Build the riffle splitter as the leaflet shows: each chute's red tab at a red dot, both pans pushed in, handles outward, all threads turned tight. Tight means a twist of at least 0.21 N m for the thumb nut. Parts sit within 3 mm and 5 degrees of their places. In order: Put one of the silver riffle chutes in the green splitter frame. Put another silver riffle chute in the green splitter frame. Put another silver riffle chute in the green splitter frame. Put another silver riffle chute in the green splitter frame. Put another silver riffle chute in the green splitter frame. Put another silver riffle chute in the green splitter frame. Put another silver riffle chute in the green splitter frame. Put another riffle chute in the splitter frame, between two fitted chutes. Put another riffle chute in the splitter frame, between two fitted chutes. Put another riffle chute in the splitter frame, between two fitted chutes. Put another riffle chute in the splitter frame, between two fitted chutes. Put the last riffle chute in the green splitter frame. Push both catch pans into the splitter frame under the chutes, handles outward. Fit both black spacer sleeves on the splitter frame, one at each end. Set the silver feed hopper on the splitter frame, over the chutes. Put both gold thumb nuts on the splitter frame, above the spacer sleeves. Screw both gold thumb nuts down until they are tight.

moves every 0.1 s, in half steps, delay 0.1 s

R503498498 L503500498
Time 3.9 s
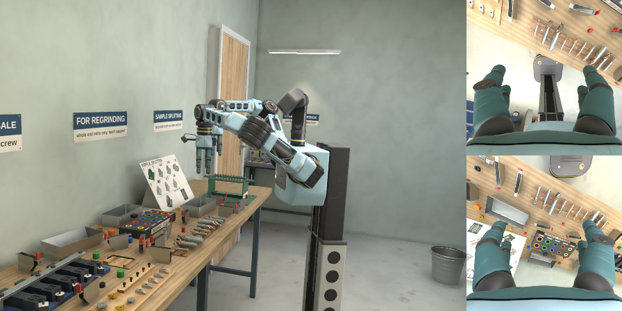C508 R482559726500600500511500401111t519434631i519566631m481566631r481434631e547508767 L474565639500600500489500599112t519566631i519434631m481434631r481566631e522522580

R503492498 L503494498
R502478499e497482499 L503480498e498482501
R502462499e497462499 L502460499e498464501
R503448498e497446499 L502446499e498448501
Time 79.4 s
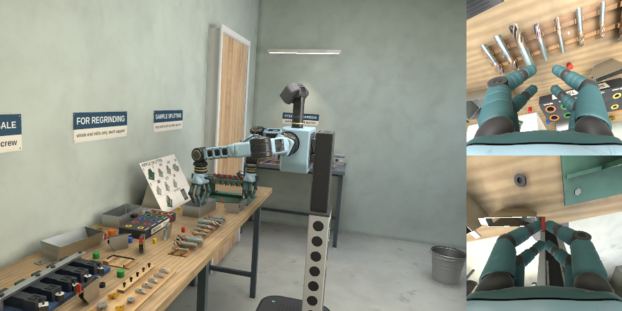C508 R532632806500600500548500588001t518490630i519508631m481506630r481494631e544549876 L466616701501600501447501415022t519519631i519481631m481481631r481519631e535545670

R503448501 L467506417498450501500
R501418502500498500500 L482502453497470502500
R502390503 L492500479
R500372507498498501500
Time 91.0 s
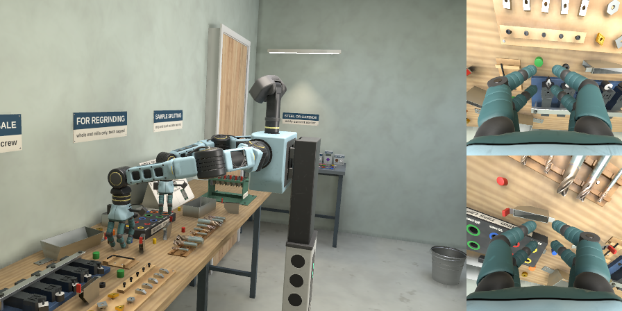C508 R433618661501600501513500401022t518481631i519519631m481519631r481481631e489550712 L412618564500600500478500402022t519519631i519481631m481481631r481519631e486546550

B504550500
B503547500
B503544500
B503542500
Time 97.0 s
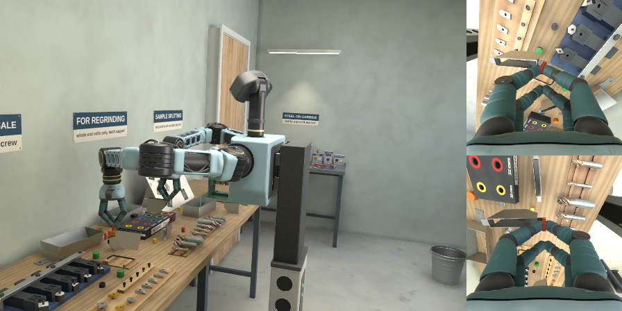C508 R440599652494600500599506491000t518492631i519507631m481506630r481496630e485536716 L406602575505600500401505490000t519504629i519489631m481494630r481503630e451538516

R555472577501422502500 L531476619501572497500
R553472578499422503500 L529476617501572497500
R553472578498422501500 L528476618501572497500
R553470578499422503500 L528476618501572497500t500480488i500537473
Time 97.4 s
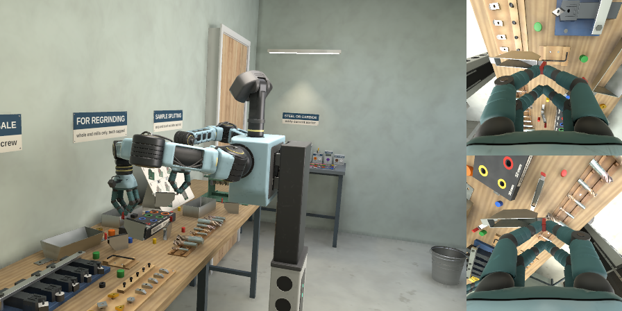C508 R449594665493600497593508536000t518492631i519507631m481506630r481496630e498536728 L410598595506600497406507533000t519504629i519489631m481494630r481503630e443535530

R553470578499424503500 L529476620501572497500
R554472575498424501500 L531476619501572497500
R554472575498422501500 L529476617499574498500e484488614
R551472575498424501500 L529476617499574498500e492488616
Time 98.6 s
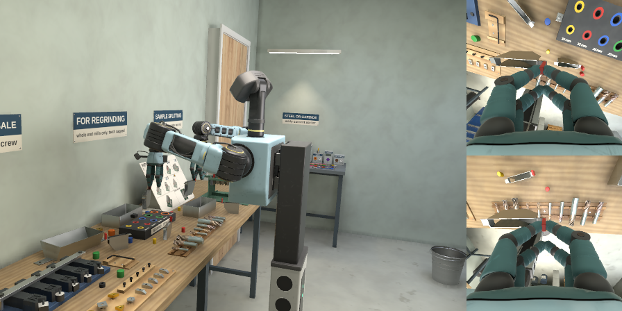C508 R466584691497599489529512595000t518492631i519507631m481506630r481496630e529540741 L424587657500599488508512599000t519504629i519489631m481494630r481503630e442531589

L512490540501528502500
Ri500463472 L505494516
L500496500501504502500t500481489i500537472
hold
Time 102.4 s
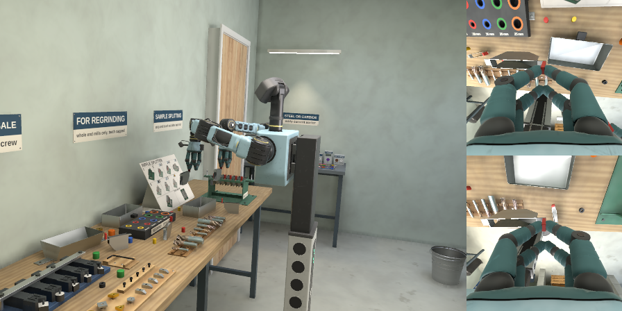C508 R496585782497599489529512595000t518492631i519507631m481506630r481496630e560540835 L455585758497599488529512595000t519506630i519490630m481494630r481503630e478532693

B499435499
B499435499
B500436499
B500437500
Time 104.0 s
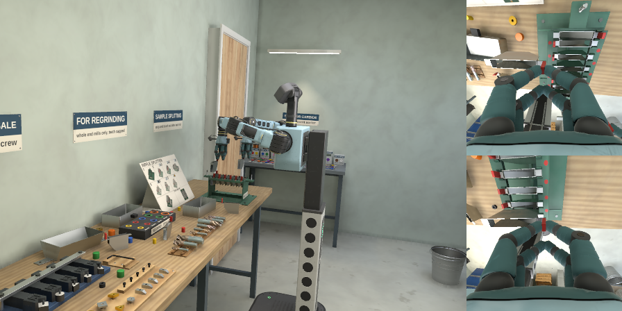C508 R527585875497599489530512595000t518492631i519507631m481506630r481496630e590540924 L486585851497599488530512595000t519506630i519490630m481494630r481503630e507532782

B500465500
B500469499
B500473500
B500476500
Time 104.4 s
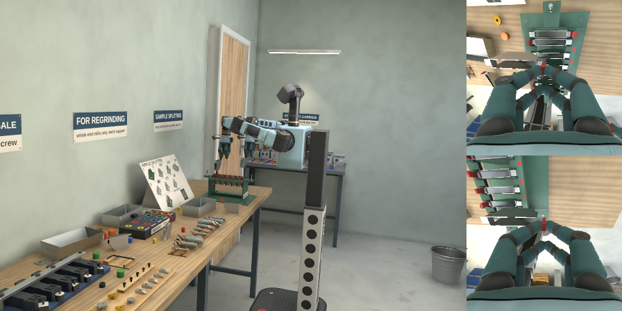C508 R532585889497599489530512595000t519492631i519507631m481506630r481496630e595540939 L491585865497599488530512595000t519506630i519490630m481494630r481503630e512532797

B500480500
B499484500
B499489500
B500493500
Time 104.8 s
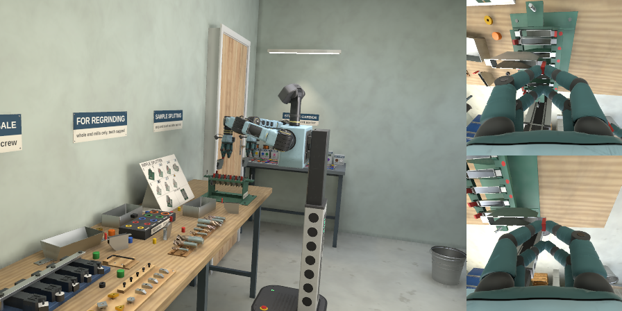C508 R534584898497599489530512595000t519492631i519507631m481506630r481496630e598540947 L494585874497599488530512595000t519506630i519490630m481494630r481503630e514532805

hold
hold
hold
hold
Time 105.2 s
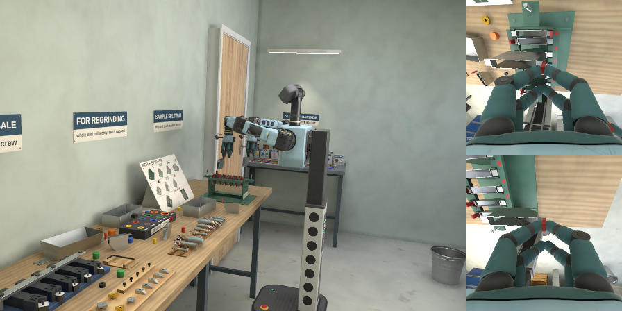C508 R535584899497599489530512595000t519492631i519507631m481506630r481496630e598540949 L495585875497599488530512595000t519506630i519490630m481494630r481503630e515532807

hold
hold
hold
hold
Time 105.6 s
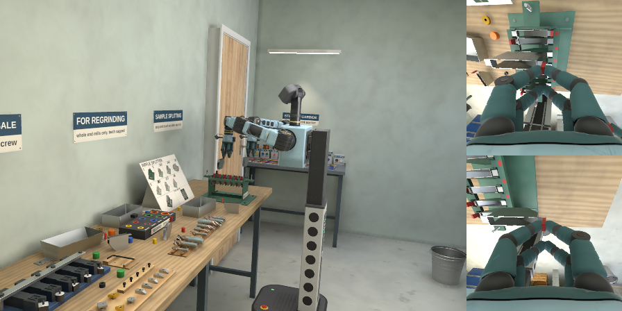C508 R535584899497599489530512595000t519492631i519507631m481506630r481496630e599540949 L495585875496599488530512595000t519506630i519490630m481494630r481503630e515532807

hold
L501512502497500502500
L500528507493500504500
L499536510489498504500
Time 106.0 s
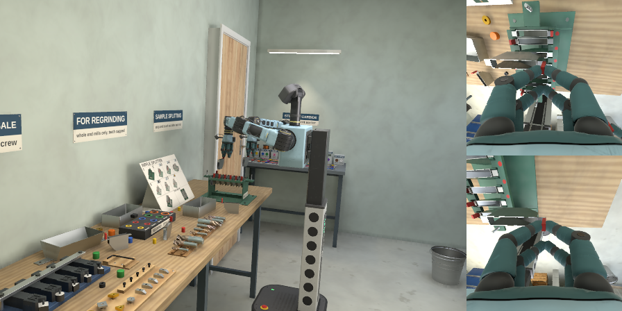C508 R535584899497599489530512595000t519492631i519507631m481506630r481496630e598540949 L494585875496599488530513595000t519506630i519490630m481494630r481503630e515532807

L499536510489498504500
L499526505
L499516503495500503500
L501508497
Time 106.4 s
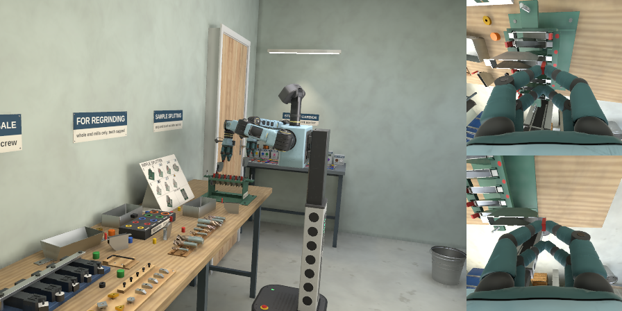C508 R535584899497599489530512595000t519492631i519507631m481506630r481496630e599540949 L494592878495598482529519594000t519506630i519490630m481494630r481503630e519536814

hold
L502498496501500502500
hold
hold
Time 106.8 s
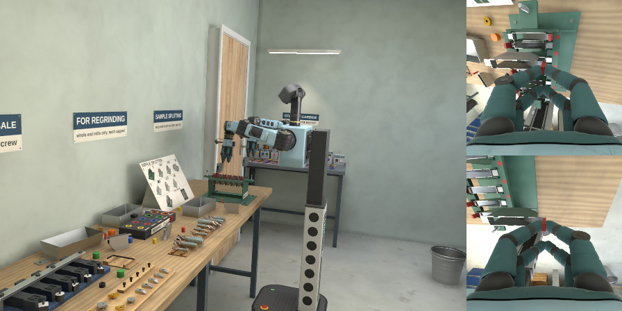C508 R535584899497599489530512595000t519492631i519507631m481506630r481496630e598540949 L494593878494598481528520594000t519506630i519490630m481494630r481503630e520537815

hold
L501502497510500497500
L502502499519500493500
L502504499519500493500
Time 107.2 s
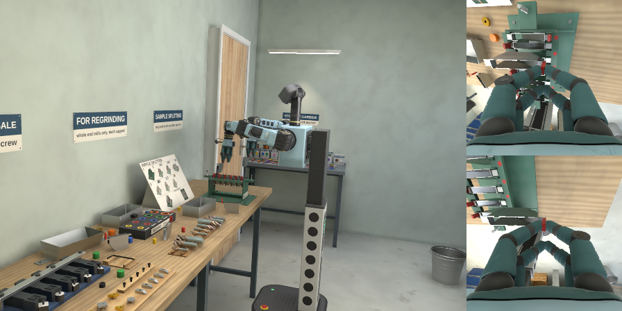C508 R535584899497599489530512595000t519492631i519507631m481506630r481496630e598540949 L494593878495599485529515595000t519506630i519490630m481494630r481503630e518537812

L502504496
L502510496
L503518498
L503530498
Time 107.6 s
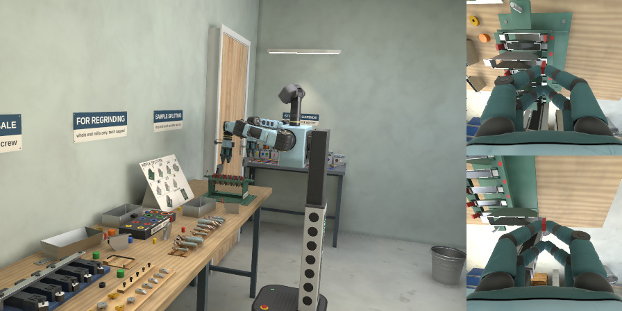C508 R535584899497599489530512595000t519492631i519507631m481506630r481496630e599540949 L494595878497600490529510595000t519506630i519490630m481494630r481503630e516537809

Rt499523486i501463471 L502540496
Ri501463471 L499546491
Ri501463471 L498548489
Ri501463471 L501552490
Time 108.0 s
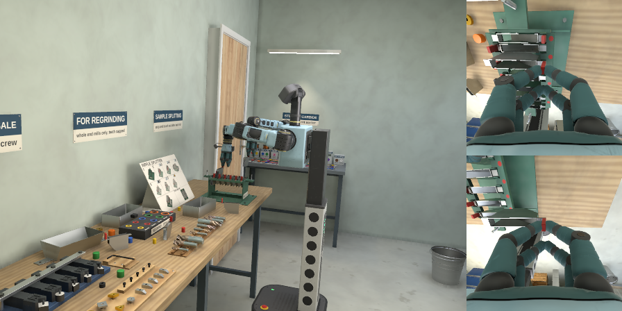C508 R535584899497599489530512595000t518492631i519507631m481506630r481496630e599540949 L494601878497599490529510595000t519506630i519490630m481494630r481503630e515540809

Ri501463471 L501552495
Ri501463471 L502544496
Ri501463471 L502532496
Ri501463471 L502518496
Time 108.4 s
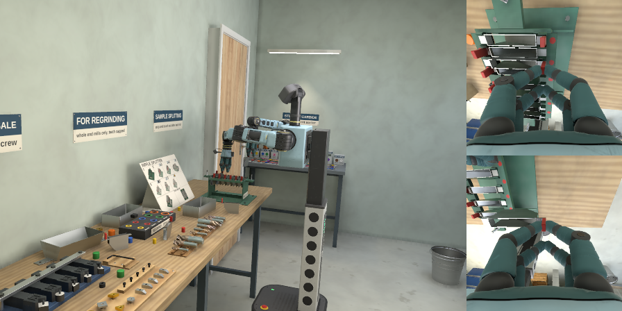C508 R535584899497599489530512595000t518492631i519507631m481506630r481496630e599540949 L493610878497599490529510595000t519506630i519490630m481494630r481503630e515544809

Ri501463471
Ri501463471
Ri501463471
Ri501463471
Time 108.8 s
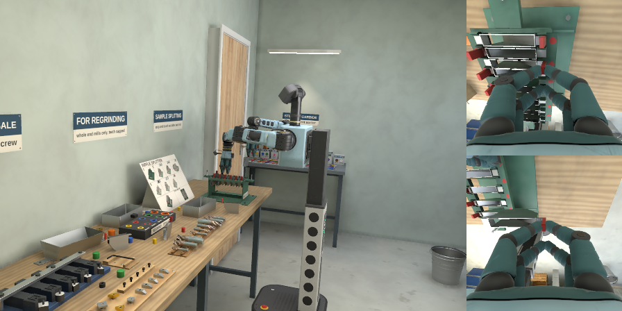C508 R535584899497599489530512595000t518492631i519507631m481506630r481496630e599540949 L494612878497599490529510595000t519506630i519490630m481494630r481503630e515545809

Ri501463471
Ri501463471 L502498496t500489495i500521489m500519490r500481489
Ri501463471 L502496496t500501500i500500501m500499500r500499500
Ri501463471 L501482497t500502500i500498500m500498500r500502500
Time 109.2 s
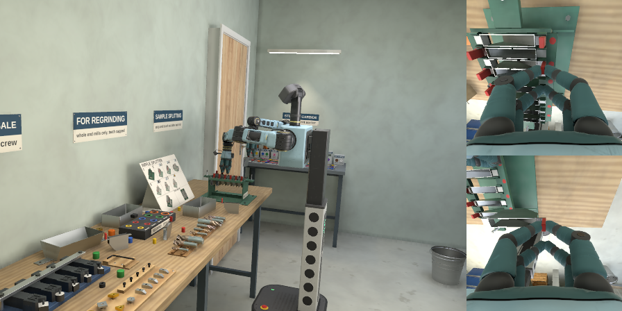C508 R535584899497599489530512595000t518492631i519507631m481506630r481496630e598540949 L494611878497599490529510595000t519506630i519490630m481493631r481503631e515545809

Ri501463471 L501464497t500504500i500496500m500496500r500504500
L502444483500494500500t500511500i500490500m500491500r500513500
L504428456500480500500t500511500i500489500m500491500r500513500
R500488496 L501436423503462501500i500495500
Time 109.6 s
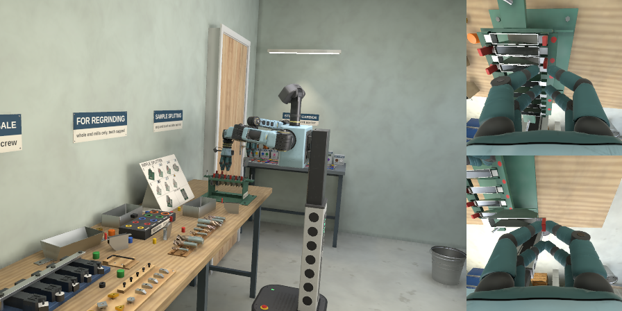C508 R535584899497599489530512595000t518492631i519507631m481506630r481496630e599540949 L494605877497599490527510596015t519514631i519483631m481487631r481511631e514542808

R495474491 L500466393504446500500t500503500i500501500
R477470476503500501500 L500494374503438498500i500502500m500498500
R449482456504500500500 L503512366503432498500
R425500440506500499500 L502518365502430499500
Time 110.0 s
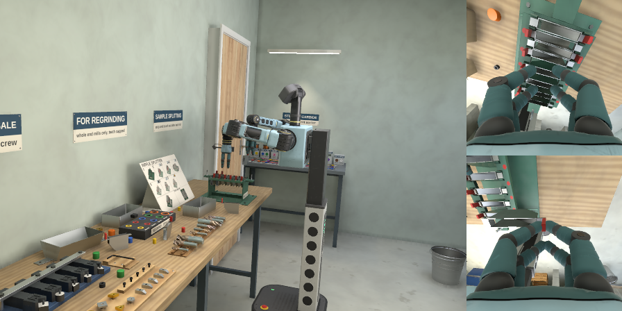C508 R531581897497599490530511595000t518492631i519507631m481506630r481496630e593538948 L494600857500600493492507599022t519519631i519481631m481481631r481519631e505535785

R413516431508500498500 L502520365502430499500e486490369
R409526428 L502520365502430499500
R408528426507500500500 L504518365503430498500
R410530425507500500500e392494431 L507518366503430501500
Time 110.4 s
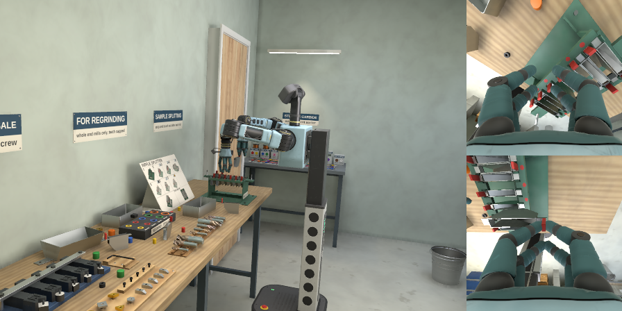C508 R518584887499600493530507595000t518492631i519507631m481506630r481496630e578536942 L493603837501600495457505590022t519519631i519481631m481481631r481519631e503534768

R411532427507502500500e400494424 L505520367503430501500
R427532439505502501500 L504520368501430502500
R454532462504500502500 L503522366500430500500
R480528482 L505518379500438500500
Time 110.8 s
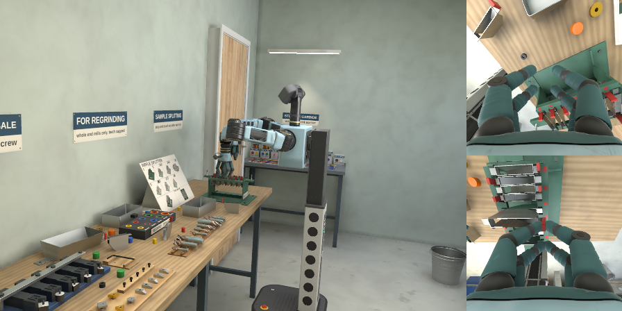C508 R503589875500600497531502595000t518492631i519507631m481506630r481496630e560536930 L493606815502600498425503566022t519519631i519481631m481481631r481519631e507535745

R495520496 L507514401501448502500
R501512502 L507510433500464500500
L503504466498480501500
L502502487
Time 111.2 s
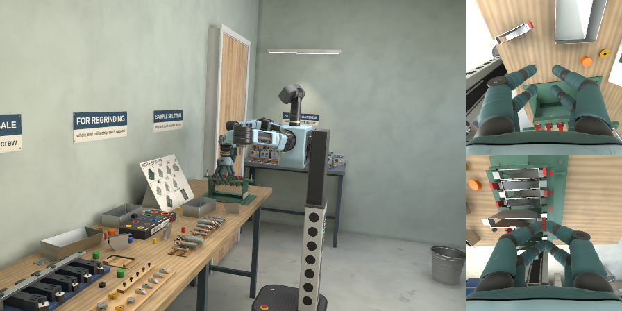C508 R502593874499600498530502595000t518492631i519507631m481506630r481496630e558537928 L494609799502600500409501542022t519519631i519481631m481481631r481519631e516538728

hold
hold
hold
hold
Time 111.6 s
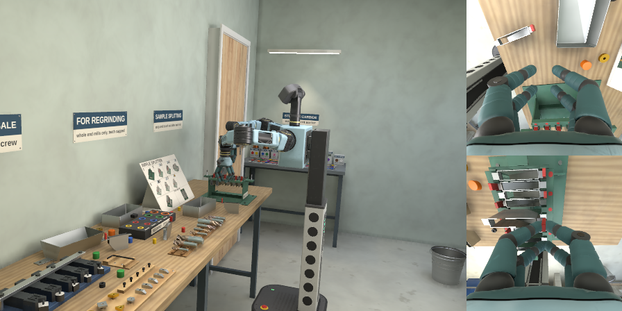C508 R501593874499600498530502595000t518492631i519507631m481506630r481496630e558537928 L494609798502600499408502540022t519519631i519481631m481481631r481519631e516539727

hold
hold
R504498502
hold
hold
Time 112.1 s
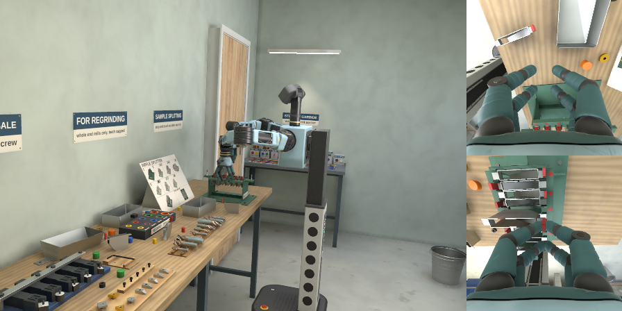C508 R502593874499600498530502595000t518492631i519507631m481506630r481496630e558537928 L494609798502600499408502540022t519519631i519481631m481481631r481519631e516539727

R503498501 L503498501
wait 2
R505500504498500501500
R505502509
R505504509
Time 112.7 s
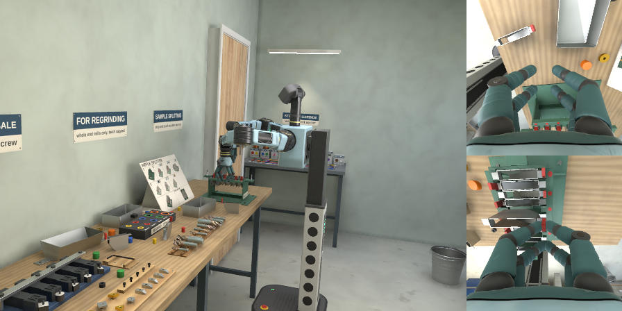C508 R502593875499600498530503595000t518492631i519507631m481506630r481496630e558537928 L494609798502600499408502540022t519519631i519481631m481481631r481519631e516538727

R503506505498500501500
R503512501
R502520499
R502530499 L503500501
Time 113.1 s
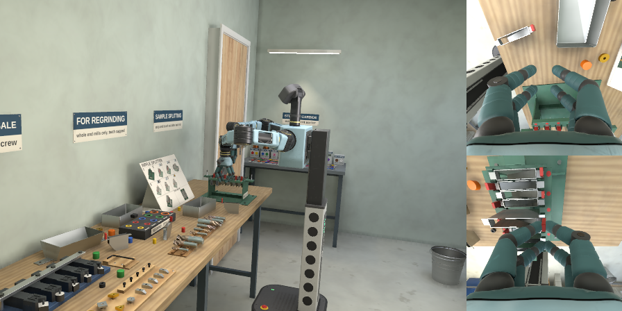C508 R502595875499600497530503595000t518492631i519507631m481506630r481496630e559538929 L494609798502600499408502540022t519519631i519481631m481481631r481519631e516538727

R502540499
R503546498
R502550496
R502552496
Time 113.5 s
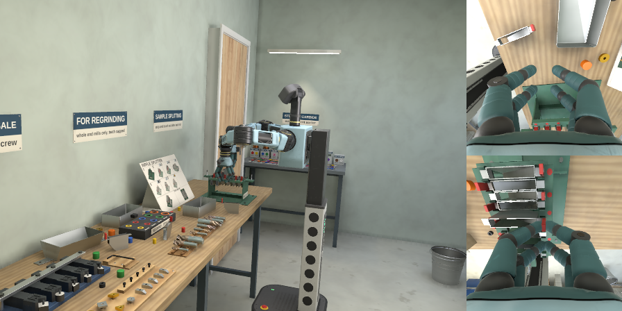C508 R502603875499600497530503595000t518492631i519507631m481506630r481496630e558542929 L494609798502600499408502540022t519519631i519481631m481481631r481519631e516539727

R502552496
R503544498
R503532501
R503518501
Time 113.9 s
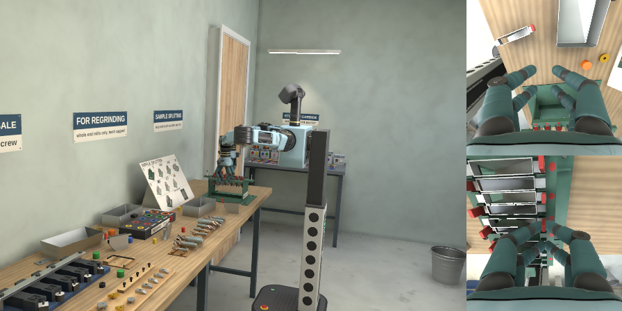C508 R502610874499600497530503595000t518492631i519507631m481506630r481496630e557545929 L494609798502600499408502540022t519519631i519481631m481481631r481519631e516539727

hold
hold
hold
R503496501t500518490i500470480m500474483r500526482 L502506487500492500500
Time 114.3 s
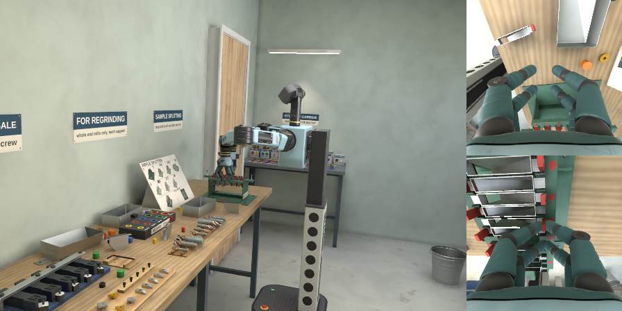C508 R502612874499600497530503595000t518492631i519507631m481506630r481496630e557546929 L494609798502600499408502540022t519519631i519481631m481481631r481519631e516539727

R503490501t500506497i500489495m500490495r500510495 L500516472501482502500
R502474499t500499500i500501500m500501500r500499500 L499534447501468502500e528512465
R501456495t500497500i500503500m500503500r500497500 L501548430501458502500
R499436475502494499500t500496500i500505500m500505500r500495500 L501562430501456502500
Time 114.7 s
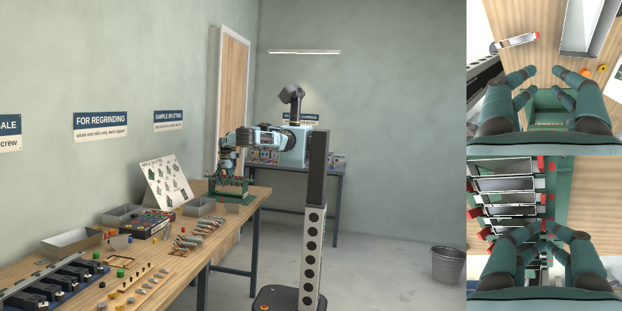C508 R502610874499600497530504595003t518489631i519509631m481507630r481494631e558545929 L493613793501600500404501529022t519519631i519481631m481481631r481519631e519540724

R494430450502486499500t500490499i500512499m500510500r500489500 L501570442499464503500
R487454419503478498500t500492500i500509500r500489501 L502564464499478503500
R485486400503472498500t500496500m500507500r500491500 L500548484
R486508406503474498500 L500528496
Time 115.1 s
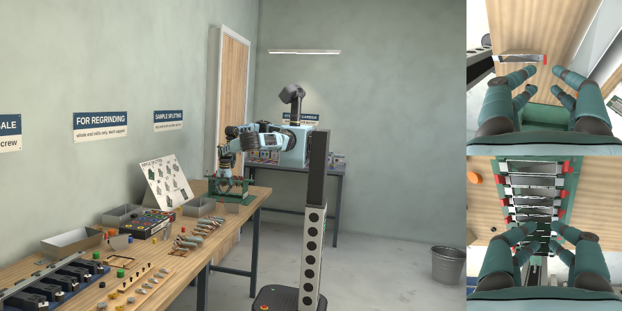C508 R500600865500600498522502598021t518481631i519518631m481516630r481484631e554541924 L493624783500600500400500510022t519519631i519481631m481481631r481519631e524544718

R490512424504480500500r500498500 L502512499500498500500
R497508455503488501500m500501501
hold
hold
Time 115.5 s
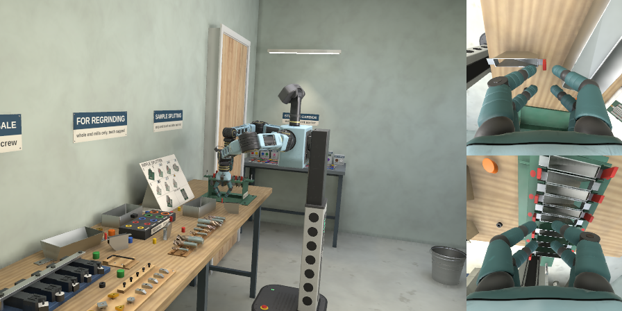C508 R498602853501600501511499599021t518481631i519519631m481519631r481481631e546541913 L493627783500600500400500508022t519519631i519481631m481481631r481519631e524545718

hold
hold
hold
hold
R506500522 L501518502t500496500i500504500m500505500r500495500
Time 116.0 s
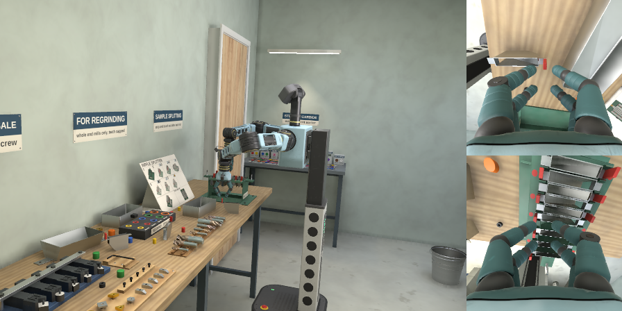C508 R498602853501600500511500599021t518481631i519519631m481519631r481481631e546542912 L493627783500600500400500508022t519519631i519481631m481481631r481519631e524545718

R510502548 L499534503
R514504582 L502532503t500496500i500505500m500505500r500495500
R518504610e550496573 L502516503t500496500i500505500m500505500r500495500
R523504626 Lt500496500i500504500m500505500r500495500
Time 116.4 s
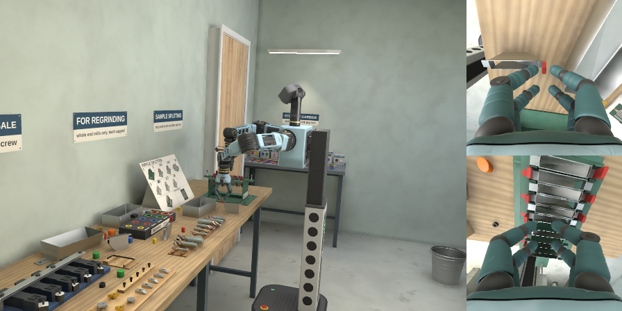C508 R499602861500600500511500599021t518481631i519519631m481519631r481481631e551542921 L493631783501600500400501508014t519515631i519485631m481486631r481514631e522546719

R523504630 Lt500496500i500505500m500505500r500495500
R523506630 Lt500496500i500505500m500505500r500495500
R523506630 Lt500496500i500505500m500505500r500495500
R523506630 Lt500498500i500505500m500505500r500495500
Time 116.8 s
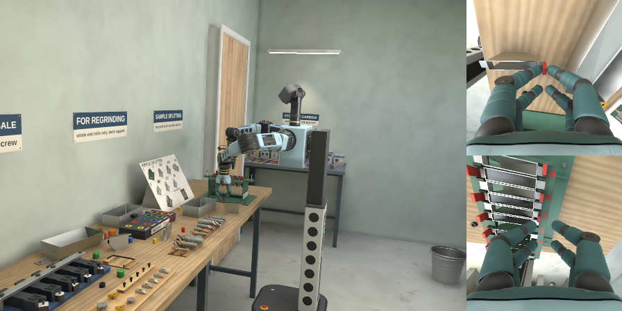C508 R503603884500600500511500599021t518481631i519519631m481519631r481481631e563542934 L493632783500600500400500508004t519510631i519490631m481491631r481508631e523546719

R523506630 Lt500496498i500507497m500507497r500493497
R523506630 L503496501t500486493i500521488m500520488r500480488
R522512628 L502488499t500478487i500532477m500531477r500469477
R521534618 L500472500t500477485i500534474m500533474r500467474
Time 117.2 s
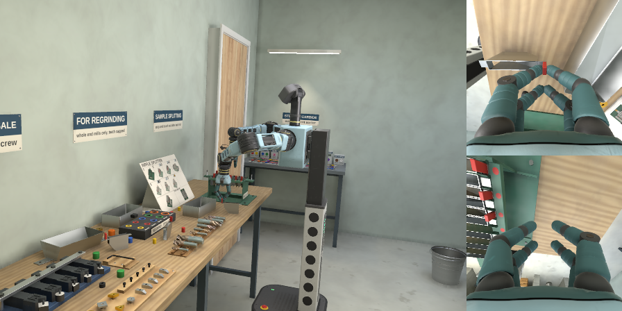C508 R506604903500600500511500599021t518481631i519519631m481519631r481481631e573543940 L493632783500600500400500508001t519509631i519492631m481494631r481505631e523546719

R518556601 L501450502t500477486i500534475m500533475
R512568567e520518511 L502420508498504501500r500467475
R508564537e504516502 L505398520500512500500t500478488
R505542513 L512400548499528498500i500535474
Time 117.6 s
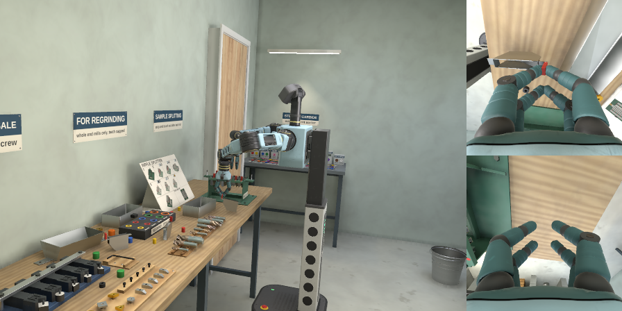C508 R508612921501600500511500599021t518481631i519519631m481519631r481481631e581546945 L493624784500600500400500509000t519507629i519492631m481495630r481505630e524545718

L519416579498544497500
L524432604497556495500e436454577
L524442616499562494500
L526446619500564496500
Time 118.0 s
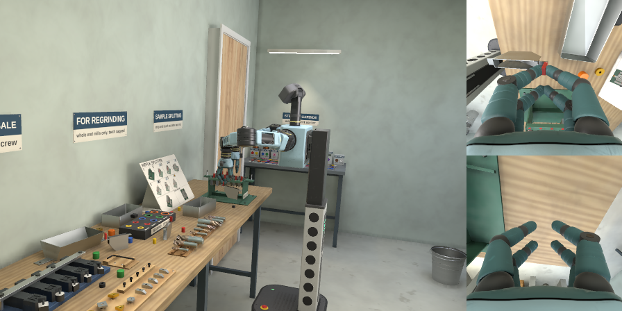C508 R509618923501600500511500599021t518481631i519519631m481519631r481481631e581548945 L496608797501600499406502534000t519507629i519492631m481495630r481505630e516537728

L527448621500564496500
L527448621498564497500
L528450618498564497500
L527450621498566497500
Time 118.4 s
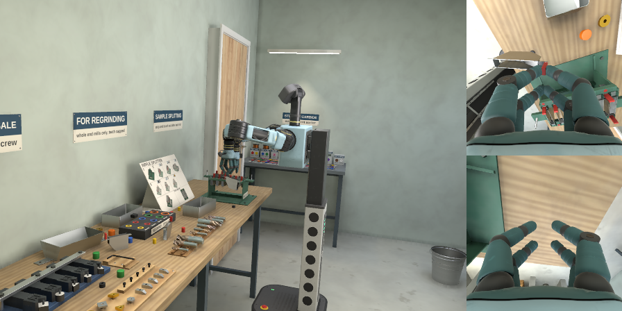C508 R509618923500600500511500599021t518481631i519519631m481519631r481481631e581548945 L499600816503600497423504563000t519507629i519492631m481495630r481505630e509532742

L526450619498566497500e481476622
L527450621498564497500e491476623
L528448618499564498500
L528448618497564499500
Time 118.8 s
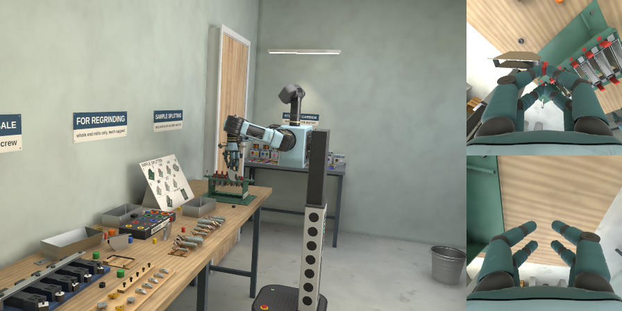C508 R509618923500600500511500599021t518481631i519519631m481519631r481481631e581548945 L503591836503600493453507588000t519507629i519492631m481495630r481505630e504528764

L528450618497564499500
L526458619497566499500
L525472613497566499500
L521510595498564501500
